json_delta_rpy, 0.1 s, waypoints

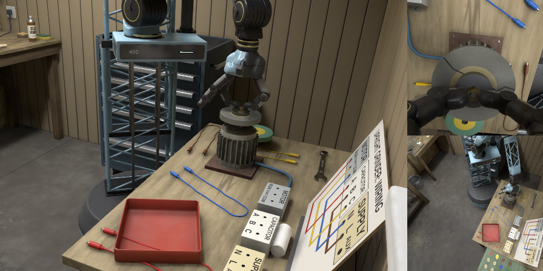R 631 205 189, 0 -1 -100, -58 -82 0, 11, tips 0 -20 157, 30 115 165, 0 14 159, -30 113 166. Base. Camera 1642 -234 575, -87 28 -40, 28 96 7

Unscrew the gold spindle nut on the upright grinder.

{"arm": {"position": {"x": -0.4, "y": 0.6, "z": -1.2}, "rotation": {"roll": 0.2, "pitch": 0.5, "yaw": 37.3}, "grip": 0.00, "thumb": {"thumb_x": 0.0, "thumb_y": 2.4, "thumb_z": -1.1}, "index": {"index_x": 0.0, "index_y": -1.8, "index_z": 1.4}, "middle": {"middle_x": 0.0, "middle_y": -3.1, "middle_z": -1.3}, "ring": {"ring_x": 0.0, "ring_y": 0.1, "ring_z": -0.1}}, "base": {"forward": 0.2, "left": 0.0, "turn_left": -0.1}}
